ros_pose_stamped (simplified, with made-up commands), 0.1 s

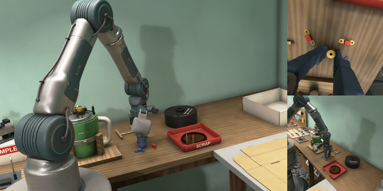R 511 -175 13, -1 0 -100, -94 -35 1, 22. Camera -866 -457 681, 93 17 -31, 15 -98 -10
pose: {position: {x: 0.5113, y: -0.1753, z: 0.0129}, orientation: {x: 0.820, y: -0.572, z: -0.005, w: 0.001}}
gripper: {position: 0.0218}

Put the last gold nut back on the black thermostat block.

pose: {position: {x: 0.5115, y: -0.1758, z: 0.0184}, orientation: {x: 0.820, y: -0.572, z: -0.004, w: 0.001}}
gripper: {position: 0.0000}
